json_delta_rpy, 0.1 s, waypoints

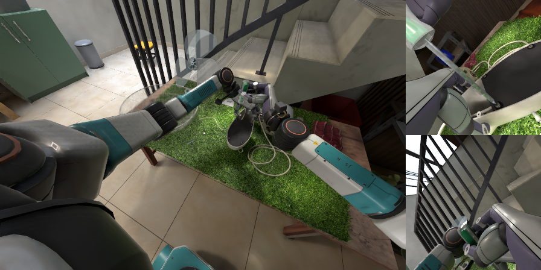R 621 156 275, 10 99 -12, 96 -6 27, 15, tips 15 31 121, 21 61 123, 4 60 123, -13 59 119, -27 59 108. L 697 130 94, 20 -15 -97, -13 97 -18, 71, tips 15 -6 123, 21 -96 121, 4 -88 124, -13 -86 120, -28 -88 105. Camera 175 42 544, 53 35 -77, 55 -84 0

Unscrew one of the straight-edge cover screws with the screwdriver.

{"right": {"position": {"x": -0.7, "y": -0.6, "z": -1.4}, "rotation": {"roll": 2.2, "pitch": 0.6, "yaw": -12.3}, "grip": 0.01, "thumb": {"thumb_x": -1.0, "thumb_y": 26.9, "thumb_z": -12.8}, "index": {"index_x": -0.2, "index_y": -16.0, "index_z": -5.0}, "middle": {"middle_x": 0.1, "middle_y": -1.5, "middle_z": -0.4}, "ring": {"ring_x": 0.6, "ring_y": -4.4, "ring_z": -1.2}, "little": {"little_x": 0.1, "little_y": 0.9, "little_z": 0.0}}, "left": {"position": {"x": 0.2, "y": -0.5, "z": -1.8}, "rotation": {"roll": -0.4, "pitch": -0.4, "yaw": 0.1}, "grip": 0.60, "thumb": {"thumb_x": 1.9, "thumb_y": -15.2, "thumb_z": -1.5}, "index": {"index_x": 0.1, "index_y": 5.1, "index_z": 1.8}, "middle": {"middle_x": -0.1, "middle_y": 6.8, "middle_z": -0.6}, "ring": {"ring_x": 0.1, "ring_y": 1.0, "ring_z": 0.0}, "little": {"little_x": 0.0, "little_y": 0.0, "little_z": 0.3}}}
